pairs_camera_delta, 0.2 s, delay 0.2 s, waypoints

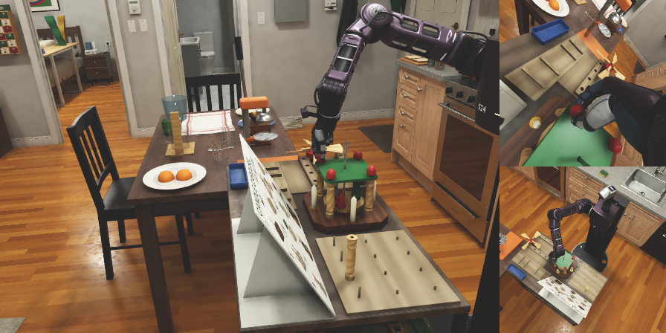R 207 -33 1161, 9 98 16, -13 -15 98, 19, tips 13 22 104, 21 53 106, 5 54 105, -8 34 53, -18 33 48. Base. Camera 617, -5 -91 -40

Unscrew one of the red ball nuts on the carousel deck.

position x=+0 y=+1 z=-1 rotation rx=-1.8 ry=-28.7 rz=-12.8 grip=-14 thumb thumb_x=+0 thumb_y=+7 thumb_z=-2 index index_x=-1 index_y=-6 index_z=-2 middle middle_x=+0 middle_y=-3 middle_z=-1 ring ring_x=+0 ring_y=+0 ring_z=-1 little little_x=+1 little_y=+0 little_z=-2 | base forward=+0 left=+0 turn_left=+0.0
